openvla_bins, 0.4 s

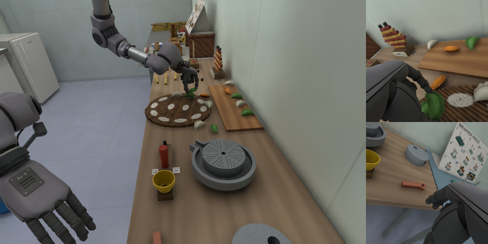R -234 191 412, 4 84 54, 88 23 -42, 96, tips 15 -12 123, 26 105 124, 5 106 125, -16 106 122, -40 102 103. L 41 -161 1000, 13 86 49, -58 47 -67, 30, tips 15 -14 124, 23 -75 125, 5 -43 68, -12 -41 61, -27 -38 55. Base. Camera 483, -4 -84 -54

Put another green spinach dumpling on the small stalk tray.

128 128 128 128 128 128 255 128 128 128 128 128 128 128 128 128 128 128 128 128 128 128 108 167 74 92 199 140 42 128 128 128 128 128 128 128 128 128 128 128 128 128 128 128 128 128 128
